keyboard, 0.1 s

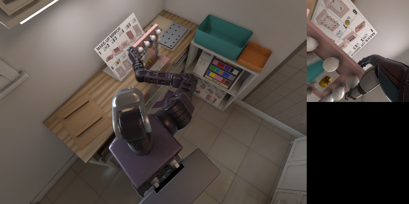R -121 737 712, 37 0 93, -93 1 37, 72, tips 12 -3 105, 20 82 106, 6 82 105, -9 34 55, -18 33 50. Base. Camera 1817, -3 90 43, 100 4 0

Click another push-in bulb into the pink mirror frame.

> a1 r1 s2 k1 j1
